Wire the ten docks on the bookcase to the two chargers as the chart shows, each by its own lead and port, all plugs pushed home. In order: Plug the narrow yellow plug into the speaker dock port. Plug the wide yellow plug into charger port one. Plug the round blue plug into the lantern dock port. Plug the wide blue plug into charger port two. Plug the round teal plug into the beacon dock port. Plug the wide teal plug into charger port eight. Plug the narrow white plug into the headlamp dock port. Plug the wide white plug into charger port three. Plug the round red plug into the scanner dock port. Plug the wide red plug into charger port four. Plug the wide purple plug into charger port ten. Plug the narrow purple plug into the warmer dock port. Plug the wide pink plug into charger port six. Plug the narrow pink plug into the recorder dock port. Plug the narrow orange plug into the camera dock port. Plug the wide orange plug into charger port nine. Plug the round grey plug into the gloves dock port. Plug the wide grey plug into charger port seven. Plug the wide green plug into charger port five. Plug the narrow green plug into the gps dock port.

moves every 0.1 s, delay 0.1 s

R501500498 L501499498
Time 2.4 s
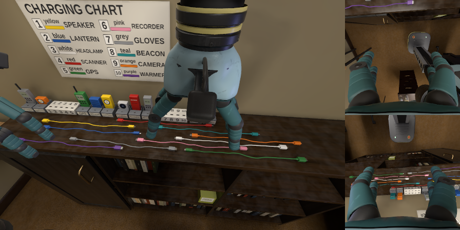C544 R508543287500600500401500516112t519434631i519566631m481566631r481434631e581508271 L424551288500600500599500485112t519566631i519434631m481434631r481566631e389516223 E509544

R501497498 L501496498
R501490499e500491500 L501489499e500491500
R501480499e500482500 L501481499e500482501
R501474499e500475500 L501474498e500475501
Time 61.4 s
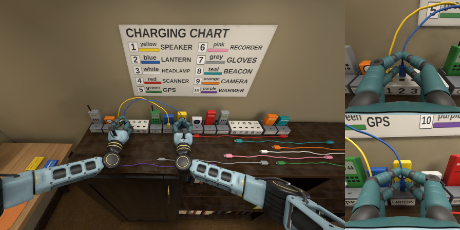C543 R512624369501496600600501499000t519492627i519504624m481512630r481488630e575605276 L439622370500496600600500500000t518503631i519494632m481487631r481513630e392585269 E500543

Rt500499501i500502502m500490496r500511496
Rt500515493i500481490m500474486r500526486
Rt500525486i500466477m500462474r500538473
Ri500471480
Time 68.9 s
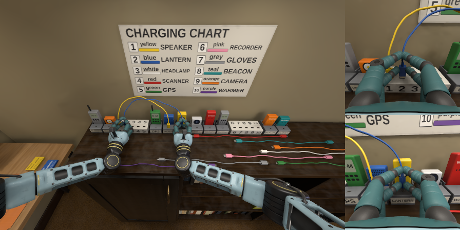C543 R512625369501496600600501499000t519495632i519507632m481509629r481491629e575605276 L439624370500496600600500500000t519503631i519494632m481487630r481513630e393586269 E500543

hold
hold
Rt500504498i500493497
Rt500500499i500498498m500502501r500498501
Rt500491499i500507499m500506501r500494501
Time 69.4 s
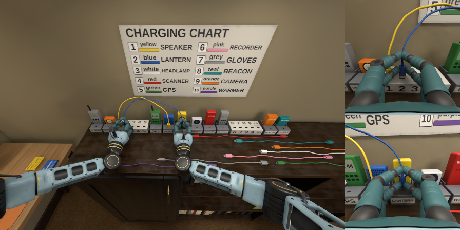C543 R512625369501496600600501499000t519495632i519507632m481509629r481490629e575605276 L439624370500496600600500500000t519503631i519494632m481487630r481513630e393586269 E500543

Rt500486500i500513500m500509502r500491502
Rt500487500i500513500m500508501r500492501
hold
hold
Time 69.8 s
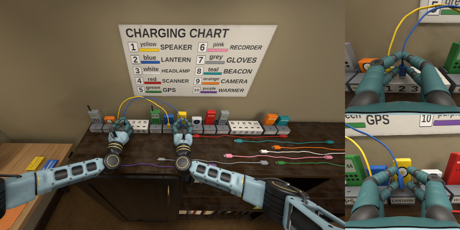C543 R512625369501496600600501499020t519481631i519518632m481517631r481483631e575605276 L439624370500496600600500500000t519503631i519494632m481487630r481513630e393586269 E500543

Ri500501499
Rt500501500
Rt500501500
Ri500499500
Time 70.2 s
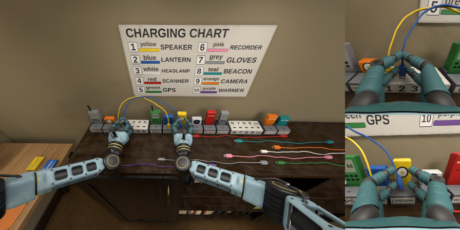C543 R512625369501496600600501499023t519480631i519520631m481519631r481481631e575605276 L439624370500496600600500500000t519503631i519494632m481487630r481513630e393586269 E500543

hold
hold
R500499501
R500499502
R500499504
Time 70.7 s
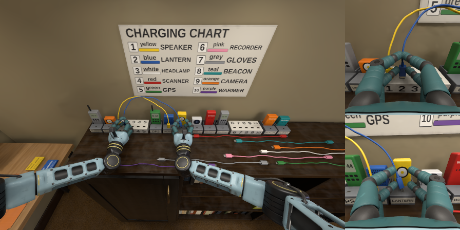C543 R512625369501496600600501499022t519481631i519519631m481519631r481481631e575605276 L439624370500496600600500500000t519503631i519494632m481487630r481513630e393586269 E500543

R500499504
R500498505
R500498504
hold
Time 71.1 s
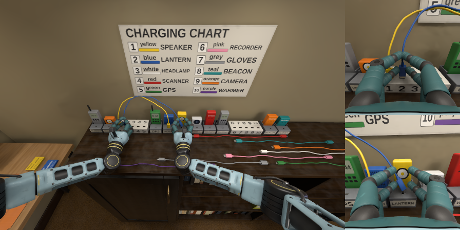C543 R512625371501496600600501499022t519481631i519519631m481519631r481481631e574605277 L439624370500496600600500500000t519503631i519494632m481487630r481513630e393586269 E500543

hold
hold
hold
hold
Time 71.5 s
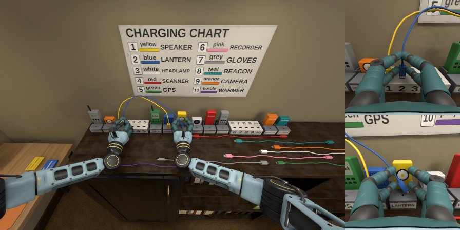C543 R512625371501496600600501499022t519481631i519519631m481519631r481481631e574604277 L439624370500496600600500500000t519503631i519494632m481487630r481513630e393586269 E500543

hold
hold
hold
hold
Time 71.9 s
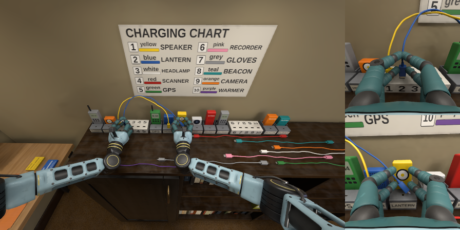C543 R512625371501496600600501499022t519481631i519519631m481519631r481481631e574604277 L439624370500496600600500500000t519503631i519494632m481487630r481513630e393586269 E500543

hold
hold
hold
hold
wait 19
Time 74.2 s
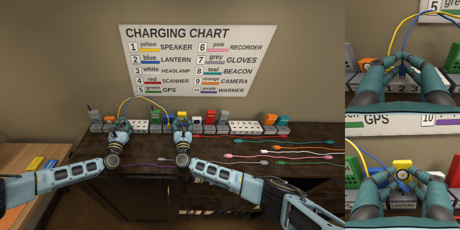C543 R512625371501496600600501499022t519481631i519519631m481519631r481481631e574604277 L439624370500496600600500500000t519503631i519494632m481487630r481513630e393586269 E500543

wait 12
R501500494t500501500i500499500m500499500r500501500 L500497499
R501499487m500500501 L500495498
R502499477e511502494 L500493493
R505497468e517502490 L500492487
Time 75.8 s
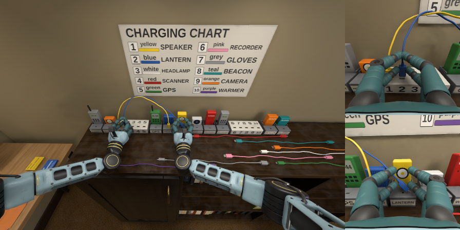C543 R512625369501497600600501499021t519481631i519518631m481519631r481481631e575605276 L439623369500497600600500500000t519503631i519494632m481487630r481513630e392585269 E500543

R517492456500499499500e532501483 L501492479
R530486447499499499500e545497476 L501491471
R541483442498500499500e553491471 L502486458500500500500
R546481443e554485469 L502479447
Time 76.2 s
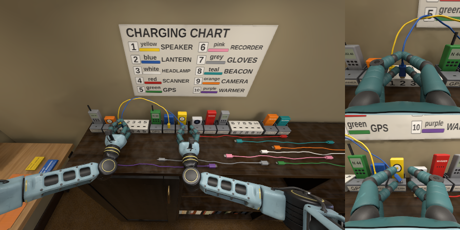C543 R519622352499498600600500501020t519481631i519518631m481519632r481482631e586605270 L439620361500497600600500500000t519503631i519494632m481487630r481513630e389583265 E500543

R554482453499500500500m500500499e555476469 L501472440499500500500
R560484466e554467469 L500469438499500500500
R557487478e546464473 L500472446499500500500
R547490486 L501478458499500500500
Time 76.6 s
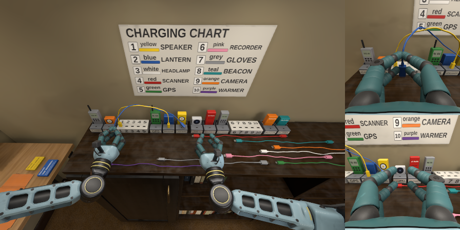C543 R538616337499501600600500501020t519481631i519518631m481519631r481482631e607597260 L439611340500499600600500500000t519503631i519494632m481487630r481513630e380576255 E500543

R529494493 L500487476
L500494489
hold
hold
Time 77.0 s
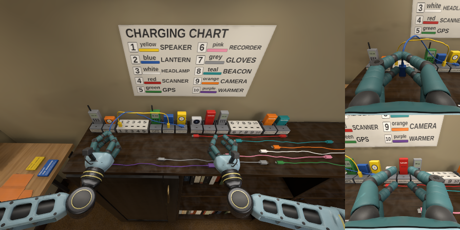C543 R548614335499500600600500501020t519481631i519518631m481519631r481482631e615588254 L439606332500500600600500500000t519503631i519494632m481487630r481513630e377571249 E500543

hold
hold
hold
hold
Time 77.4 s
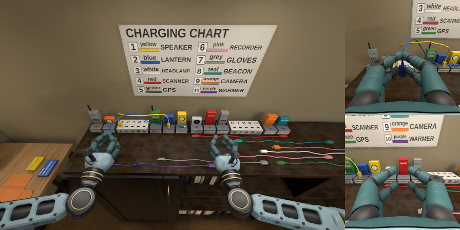C543 R548614335499500600600500501020t519481631i519518631m481519631r481482631e616588254 L439606332500500600600500500000t519503631i519494632m481487630r481513630e377571249 E500543

R501500499
L500496500
L502483501
L505469504500500501500
L509459510501500503500
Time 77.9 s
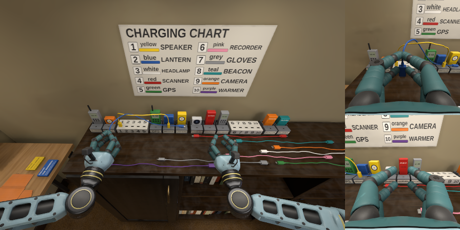C543 R548614335499500600600500501020t519481631i519518631m481519631r481482631e616588253 L439604332500500600600500500000t519503631i519494632m481487630r481513630e377571249 E500543

L513457516501500504500
L516460520500500505500
L516465521500500506500
L516468522500500506500
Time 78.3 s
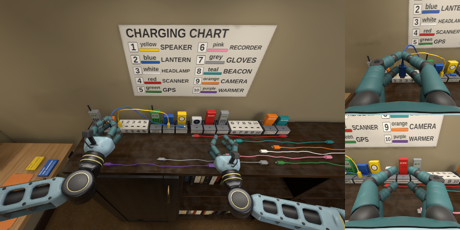C543 R548614335499500600600500501020t519481631i519518631m481519631r481482631e616588254 L443590338500500600600504500000t519503631i519494632m481487630r481513630e377569252 E500543

L517470521501500506500e510500526
L518473519501500506500
L519475517500500505500
L520478516500500505500
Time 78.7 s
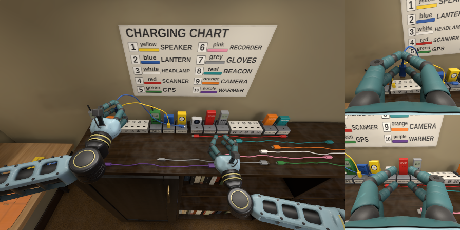C543 R548614334499500600600500501020t519481631i519518631m481519631r481482631e616588253 L449579346500499600599512500000t519503631i519494632m481487630r481513630e380569261 E500543

L521480515500500505500
L522482514500501505500
L523482514501501505500e520517521
L522481514501501504500e525534515
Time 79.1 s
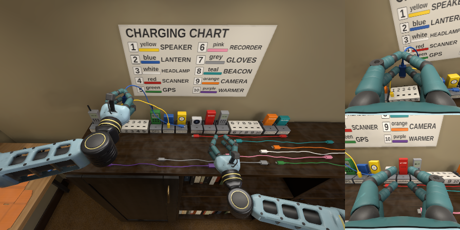C543 R548614334499500600600500501020t519481631i519518631m481519631r481482631e616588253 L457571353500500600598518500000t519503631i519494632m481487630r481513630e386570270 E500543

L520483513500500504500e529542512
L515486510500499503500e526534509
L511490507500499503500e522523508
L506494503501500502500
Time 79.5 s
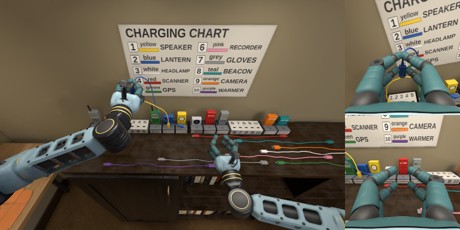C543 R548614334499500600600500501020t519481631i519518631m481519631r481482631e615588253 L465565358500500600597524500000t519503631i519494632m481487630r481513630e395582276 E500543

hold
L499499499
hold
hold
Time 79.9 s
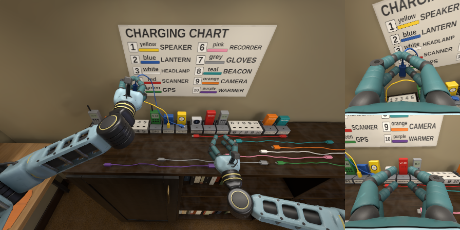C543 R548614334499500600600500501020t519481631i519518631m481519631r481482631e615588253 L466564359500500600597525500000t519503631i519494632m481487630r481513630e398585277 E500543

hold
hold
hold
hold
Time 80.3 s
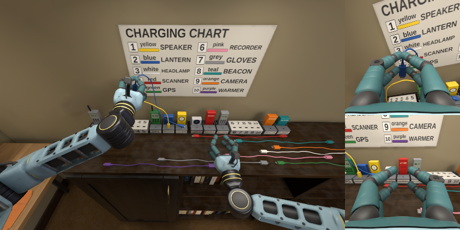C543 R548614334499500600600500501020t519481631i519518631m481519631r481482631e615588253 L466564359500500600597525500000t519503631i519494632m481487630r481513630e398585276 E500543

hold
hold
hold
L505498500
L511497500
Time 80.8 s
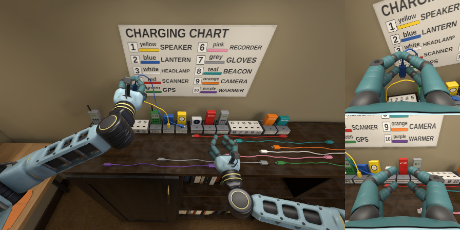C543 R548614334499500600600500501020t519481631i519518631m481519631r481482631e615588253 L466564359500500600597525500000t519503631i519494632m481487630r481513630e398585276 E500543

L519495501
L524494501
L527493501
L528493501
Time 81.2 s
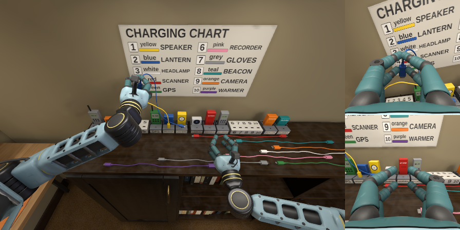C543 R548614334499500600600500501020t519481631i519518631m481519631r481482631e616588253 L472563360500500600597525500000t519503631i519494632m481487630r481513630e404586281 E500543

L527493501
L527492501e529504513
L524490501e529508510
L520488500e529511506
